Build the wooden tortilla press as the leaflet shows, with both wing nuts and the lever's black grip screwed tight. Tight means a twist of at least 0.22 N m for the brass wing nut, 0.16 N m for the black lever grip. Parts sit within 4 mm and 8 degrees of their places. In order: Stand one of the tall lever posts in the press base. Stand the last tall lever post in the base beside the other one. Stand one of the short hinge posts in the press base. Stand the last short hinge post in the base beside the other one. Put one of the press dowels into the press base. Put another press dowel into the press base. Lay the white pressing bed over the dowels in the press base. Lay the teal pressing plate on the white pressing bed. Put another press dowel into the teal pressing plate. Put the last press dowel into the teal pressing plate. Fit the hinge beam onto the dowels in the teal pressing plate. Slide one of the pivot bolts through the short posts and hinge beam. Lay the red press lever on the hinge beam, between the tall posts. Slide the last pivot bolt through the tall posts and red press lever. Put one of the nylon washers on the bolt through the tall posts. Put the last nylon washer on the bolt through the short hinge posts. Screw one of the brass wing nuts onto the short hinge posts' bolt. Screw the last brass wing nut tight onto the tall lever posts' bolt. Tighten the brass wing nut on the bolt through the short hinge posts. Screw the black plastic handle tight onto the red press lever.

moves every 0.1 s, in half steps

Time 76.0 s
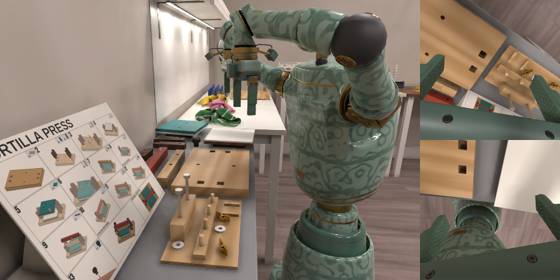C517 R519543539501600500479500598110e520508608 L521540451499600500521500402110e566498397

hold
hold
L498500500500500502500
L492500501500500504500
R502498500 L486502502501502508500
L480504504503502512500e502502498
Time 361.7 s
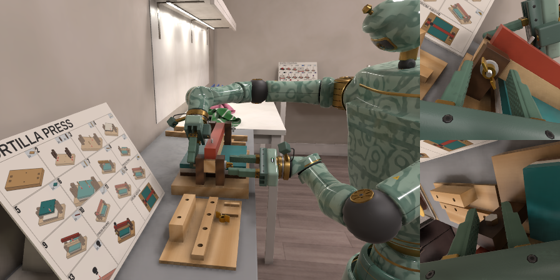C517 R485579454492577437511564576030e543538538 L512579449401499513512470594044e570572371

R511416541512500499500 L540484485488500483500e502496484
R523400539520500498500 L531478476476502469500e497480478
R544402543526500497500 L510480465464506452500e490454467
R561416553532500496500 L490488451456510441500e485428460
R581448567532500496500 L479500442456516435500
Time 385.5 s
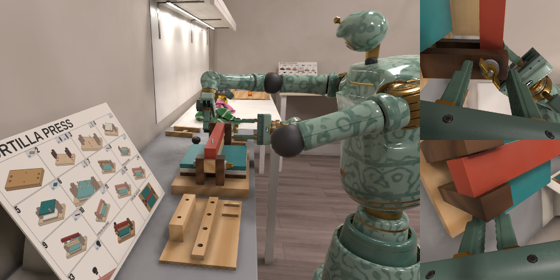C517 R494574521492577436490436424014e566536583 L519570519401500511501401510044e551562445

L502498500522500499460
L502498500431500509470e487458510
L502500500385500514500
L502500500379500515500e480428521
L502500500379500515500
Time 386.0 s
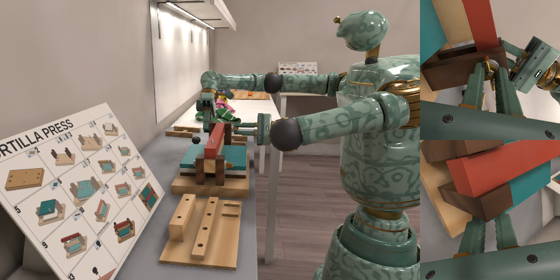C517 R494574521492577436490436424014e566536583 L519570519401499511507417555015e549554448

L502500500379500513500e490424530
L502500500379500513500
L502498500379500513500e499420538
L502498500379500513500
L502498500379500513500e510418547
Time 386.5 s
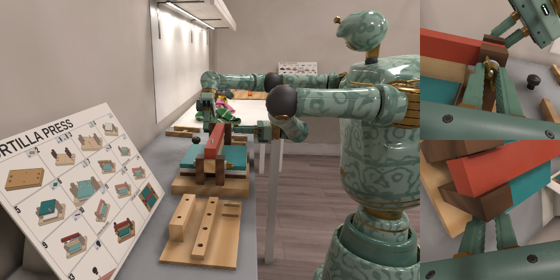C517 R494574521493577436490436424014e566536583 L519570518401500511511514598015e548534457

L502500500379502515500
L502500500379502515500
L500500500381500513500
L500500500387498512500
L500500500428498507500e520462532
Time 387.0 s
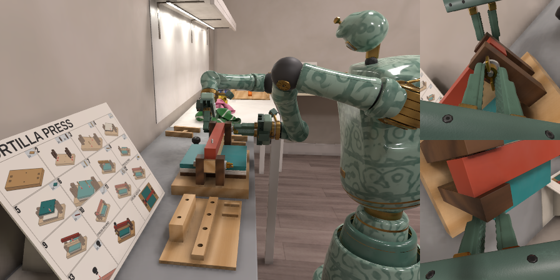C517 R494574521492577436490436424014e566536583 L519570519401499511502595532015e554516470

L500502500474500501500
hold
hold
L500500500500500500500
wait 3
L500500500500500500500
hold
hold
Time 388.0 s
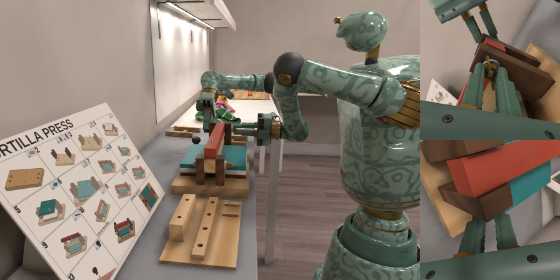C517 R494574521492577436490436424014e566536584 L519570518401499511501598520015e555514472

hold
L500500500510500499529
L502500500552500494500
L502500502595500488500
L502500502617502486500
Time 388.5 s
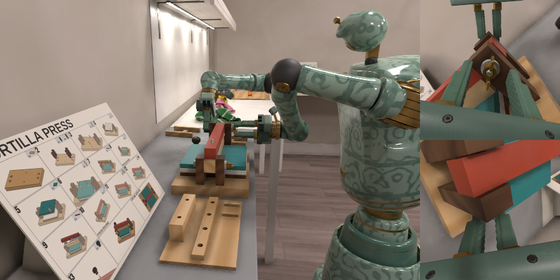C517 R494574521492577436490436424014e566536584 L519570519401500511507578562044e553519468

L500500502621502487500
L502498502621500487500
L502498500621500487500
L502498500621500487500e490576455
L500498500619500487500
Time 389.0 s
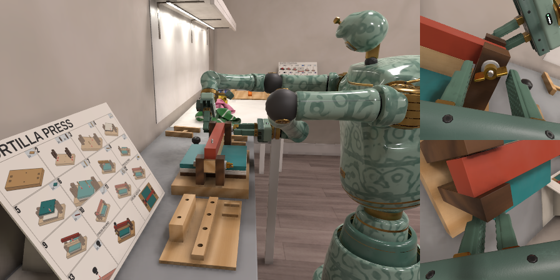C517 R494574521492577436490436424014e566536584 L519570519401500511511477597044e548538454

L500498502619500487500e502572466
L502498500621500487500
L502498502621500487500e511570474
L502498500621500487500
L502498502621500487500e518564482
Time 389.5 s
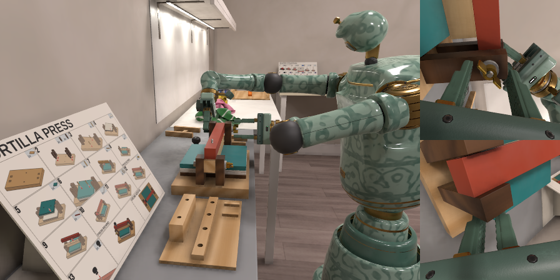C517 R494574521492577436490436424014e566536584 L519570518401500511502402521044e550557446

L502500500603500489460
L502500500520500500460
L502500500431502509460e487460508
L502500500387502514500e478428517
L500500500377500515500
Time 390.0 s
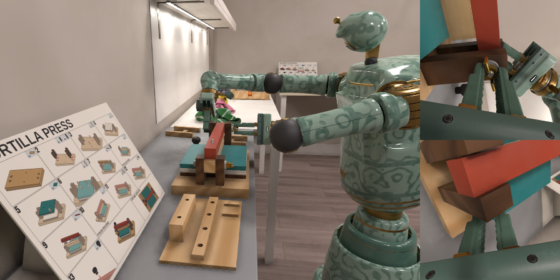C517 R494574521492577436490436424014e566536584 L519570518401499511506411545015e550556446

L500500500377500515500e487428528
L502500500379500513500
L502500500379500513500e496422535
L500500500379500515500
L500500500379500515500e506418548
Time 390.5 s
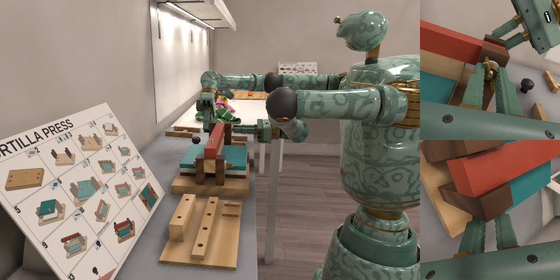C517 R494574521492577436490436424014e566536583 L519570519401499511511503599015e548537455

L500500500379500513500
L500500500379500513500
L502502498379500513500e525430553
L502502498381500513500
L500502498389498512500e523454539
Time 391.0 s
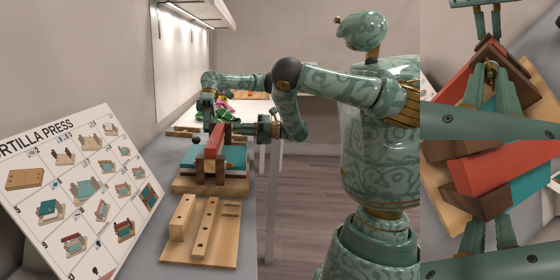C517 R494574521492577436490436424014e566536583 L519570519401499511504591541015e553518468

L500502500428498507500
hold
L500502500496500499500
hold
hold
L500500500500500500500
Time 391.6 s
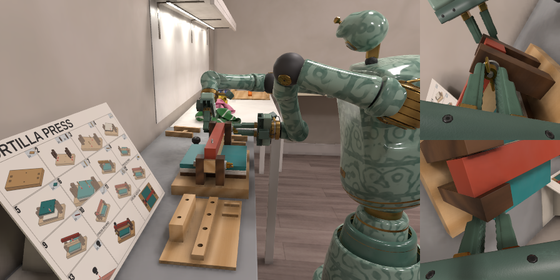C517 R494574521492577436490436424014e566536583 L519570519401499511501598520015e555515471

hold
hold
hold
L500500500500500500500
hold
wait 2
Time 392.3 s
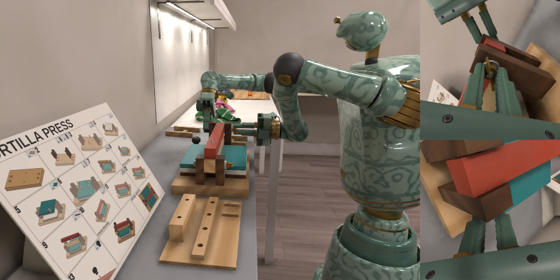C517 R494574521492577436490436424014e566536584 L519570519401499511501598518015e555515472

L500500500512500499529
L502500500555500491500
L502502502599502488500
L502500502619502487500
L500498502623500487500
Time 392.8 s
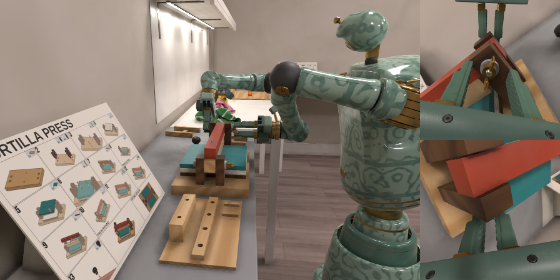C517 R494574521492577436490436424014e566536584 L519570519401500511508571570044e551522465

L500498502623500487500
L502498500621500487500e486576451
L502498500621500487500
L502498502621500487500e497576460
L500500500621500487500
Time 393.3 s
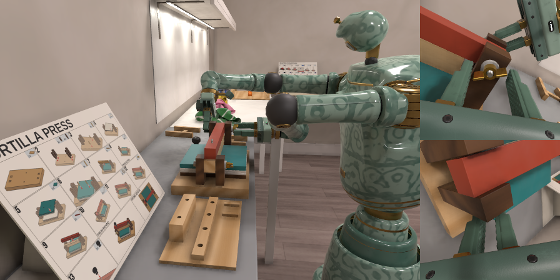C517 R494574521492577436490436424014e566536584 L519570519401500511510466594044e548543452

L500498500621500487500e508570469
L502498500619500487500
L502498502619500487500e515566478
L502500502619500487500
L502498500605500489460e516554486
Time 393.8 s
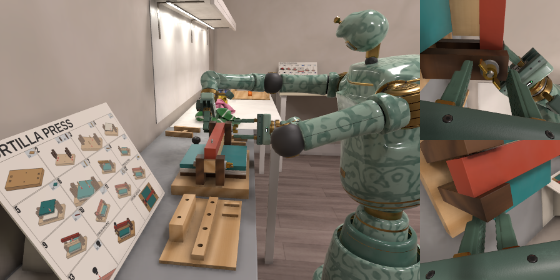C517 R494574521492577436490436424014e566536583 L519570519401500511501401511044e552562445

L502498500522500499460
L502500500431502511473
L502500500385502514500e480434517
L502500500379500515500
L500500500379500515500e487428528
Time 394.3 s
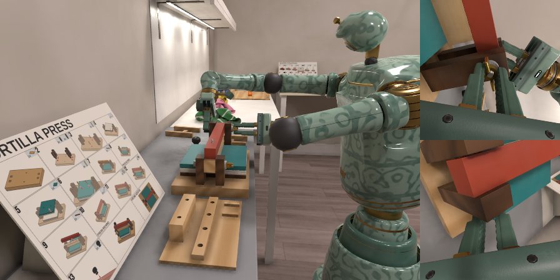C517 R494574521492577436490436424014e566536584 L519570518401499511507417555015e549554447

L500500500379500513500e490422531
L502500500379500513500
L502500500379500515500e498422536
L502500500379500515500
L502500500379500513500e512420549
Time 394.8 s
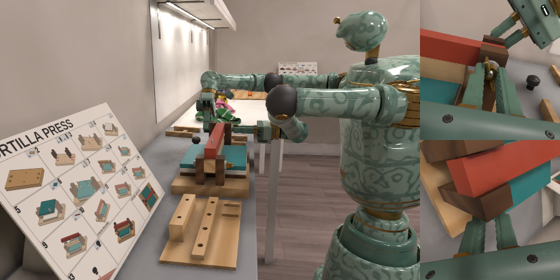C517 R494574521492577436490436424014e566536583 L519570518401499511511514598015e548534457

L500500500379500513500
L500500500381500513500
L500502500379500513500e529434557
L500502500387500512500e523454541
L500502500430498507500
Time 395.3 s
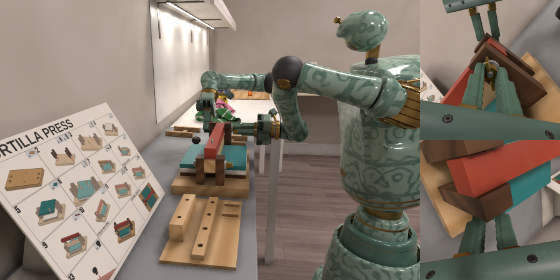C517 R494574521492577436490436424014e566536583 L519570519401499511502595532015e554516470

L500502500474500501500
hold
hold
L500500500500500500500
hold
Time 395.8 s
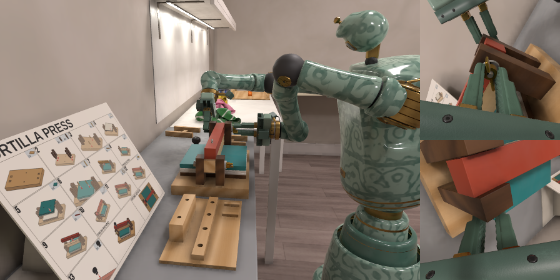C517 R494574521492577436490436424014e566536584 L519570519401499511501598520015e555515471

hold
hold
L500500500500500500500
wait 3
L500500500510500499529
L502500500553500491500
L502500502597500488500
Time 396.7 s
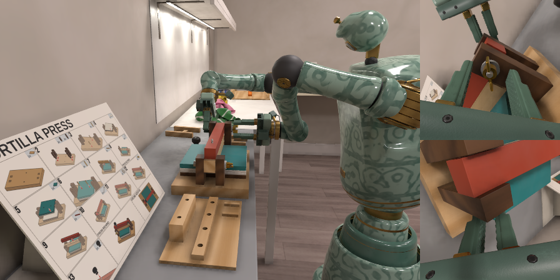C517 R494574521492577436490436424014e566536583 L519570519401500511504594535044e553517469

L500500502617500488500
L500500502621500487500
L502498500621500487500
L502498500621500487500e488576451
L500498500621500487500
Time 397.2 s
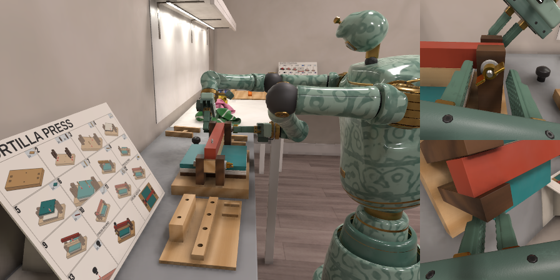C517 R494574521492577436490436424014e566536584 L519570519401500511511511599044e548536455

L500498502621500487500e499574462
L502498500621500487500
L502498500622500489500e508570471
L502498500620500489500
L502498502621500487500e516566480
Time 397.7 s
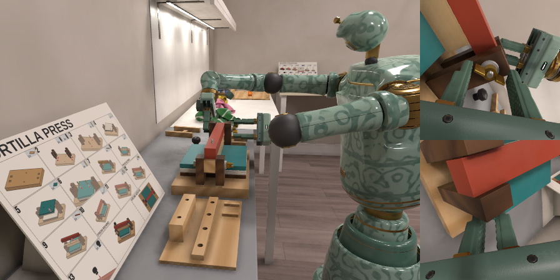C517 R494574521492577436490436424014e566536583 L519570519401500511506415552044e550555447

L502500500621500487500
L502500500613500488460e520558485
L502500500570500493460
L502498500524502499470
L500500502504502500500
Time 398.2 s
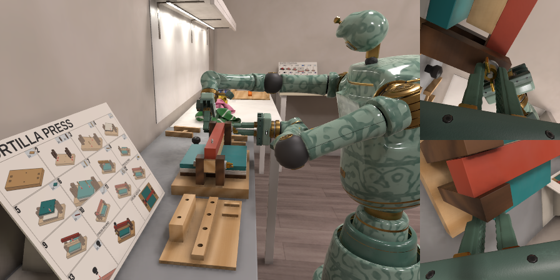C517 R494574521492577436490436424014e566536583 L519570518401499510499402479015e553567444

hold
hold
hold
L502500500472500503500
L502500500446500507500
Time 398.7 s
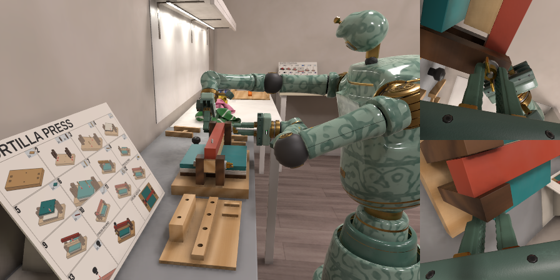C517 R494574521492577436490436424014e566536583 L519570518401499511500400491015e553566444

L502500500436500508500
L502500500436500506500e487462510
L502500500438500506500
L502500500438500508500
L502500500436500508500
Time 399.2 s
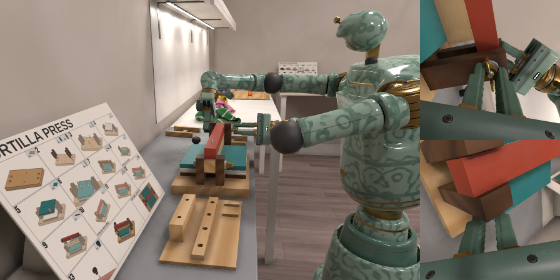C517 R494574521492577436490436424014e566536583 L519570518401499511506412547015e550557446

L502500500436500506500e490460513
L502500500438500506500
L502500500438500508500
L502500500438500508500
L502500500438500506500e496458517
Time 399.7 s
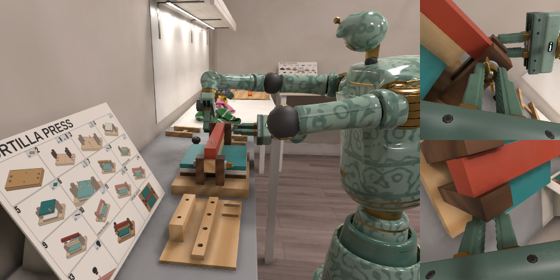C517 R494574521492577436490436424014e566536584 L519570518401499511510448585015e548548449

L502500500436500506500
L502500500436500508500
L502500500438500508500e498458518
L502500500438500506500
L502500500438500506500
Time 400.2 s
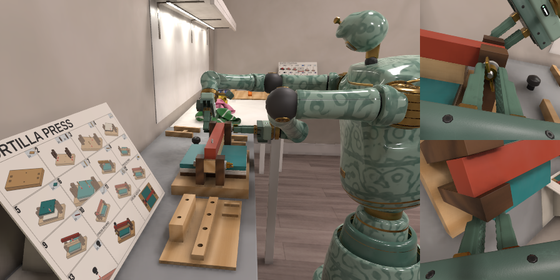C517 R494574521492576436490436424014e566536584 L519570519401499511511509599015e548537455

L502500500438500506500e505458524
L502500500438500508500
L502500500438500508500
L502500500438500506500e509458527
L502502500438500506500
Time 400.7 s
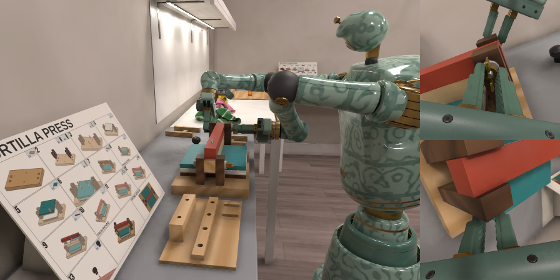C517 R494574521492577436490436424014e566536583 L519570519401499511508562578015e550526461

L502502500438500506500
L502502500436500506500
L502502500438500506500
L502502498438500506500
L502502498438500506500e518466528
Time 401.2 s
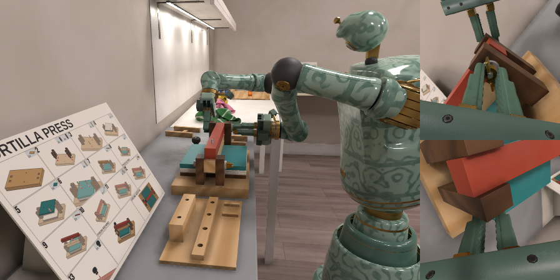C517 R494574521492576436490436424014e566536584 L519570519401499511502595531015e553518468

L502502500438500506500e510484517
L502502500438498506500e503498506
L502502500442498505500e498504498
L502502500462500503500
hold
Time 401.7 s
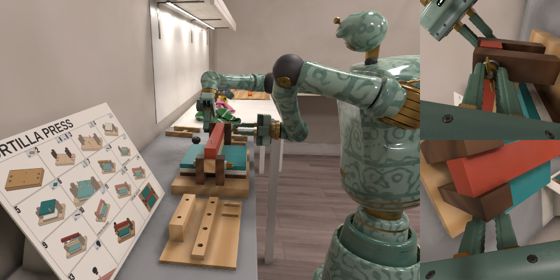C517 R495574521492576436490436424014e566536584 L519570519401498511497599486015e555516471

hold
hold
L500500500500500500500
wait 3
L500500500500500500500
hold
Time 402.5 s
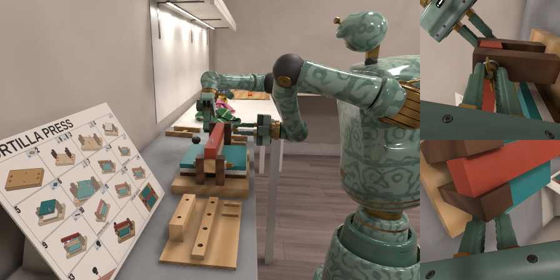C517 R494574521492576436490436424014e566536584 L519570519401498511497599485015e555515471

hold
hold
L500502500553500491529
L500502500601500486500
L500500500621500485500
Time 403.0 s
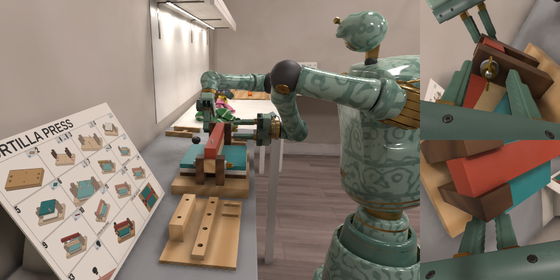C517 R494574521492577436490436424014e565536584 L519570518401500511503595530044e552520467

L502498502621500487500
L502498502621500487500
L500498502621500487500
L500498500621500487500e493578457
L502498500622500489500
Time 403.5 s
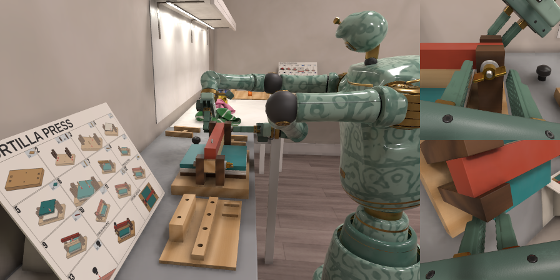C517 R494574521492577436490436424014e565536584 L519570519401500511511513599044e548539453

L502498502622500489500e504574465
L500498500621500487500
L502498500621500487500e513568474
L502500500621500487500
L502498502621500487500e518566482
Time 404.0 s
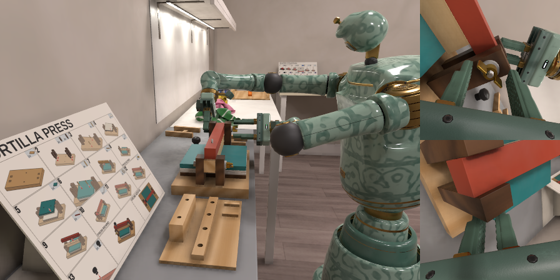C517 R494574521492577436490436424014e566536584 L519571519401500511506416554044e550559446

L500498500613500488460
L502498500570500493460
L502498500526500499476
hold
hold
hold
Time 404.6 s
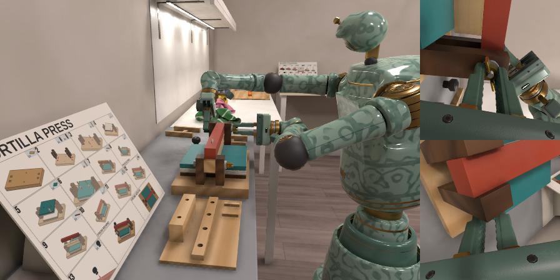C517 R494574521492577436490436424014e566536584 L519570519401499511502401514015e553568444

L502500500472500503500
L502500500444500507500e487466506
L502500500434500508500
L502500500434500508500
L502498500434500506500e489460509
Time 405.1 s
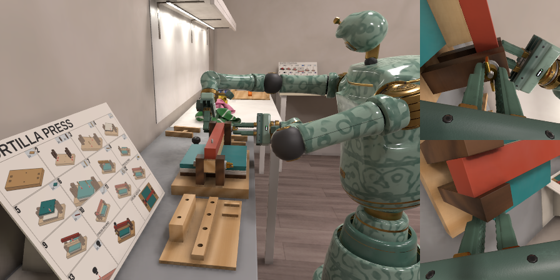C517 R494574521492576436490435424014e566536584 L518570519401499511507416554015e551561445

L502498500434500506500
R502498500500500500500 L502500500514500500500
R502500500
hold
hold
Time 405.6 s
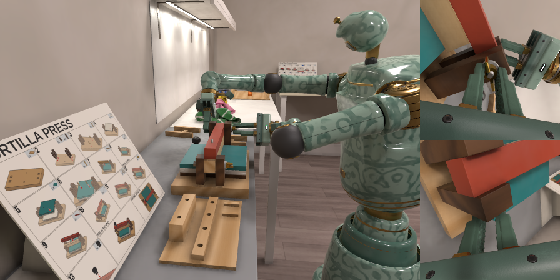C517 R494574521492576435490435425014e566536584 L519570519401499511507420559015e551560446

hold
L500498500490500501500
L500498500480500502500
L502498500482500502500
hold
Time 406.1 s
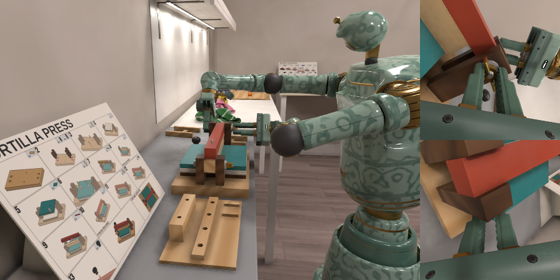C517 R494573521492575435490434425014e566537584 L518570519401499511508425566015e551559446

hold
L502500500488500501500
L502500500478500503500
L502500500482500502500
hold
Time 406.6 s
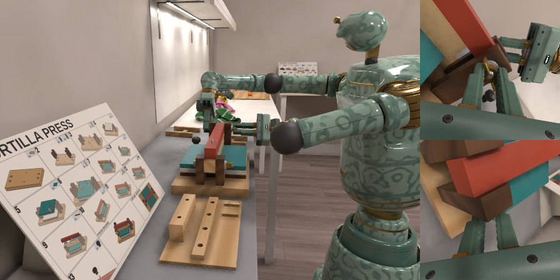C517 R494573521492575435490434425014e566537584 L519570519401498511509432572015e550558446

hold
L502500500488500499500e495488505
L502500500482500500500
L500500500486500502500
hold
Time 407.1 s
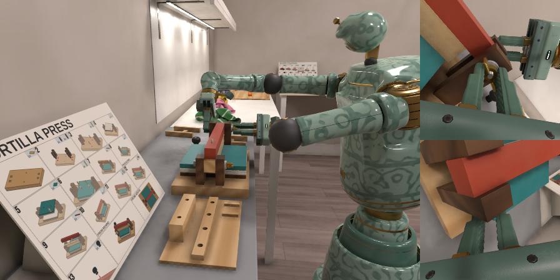C517 R494574521492575435490434425015e566537584 L519570519401499511509437577015e550556447

hold
L500500500486500502500
L500500500476500503500
L500500500480500500500
hold
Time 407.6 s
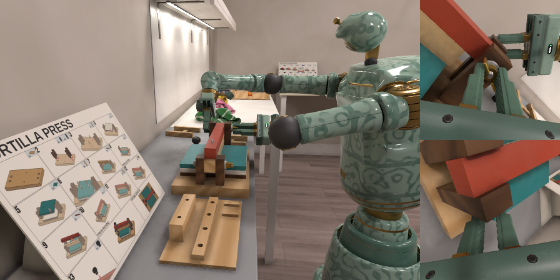C517 R494574521492576435490435425015e566537584 L518570519401499510509446584015e549555447

hold
L502500500486500502500
L502500500478500503500
L502500500482500502500
hold
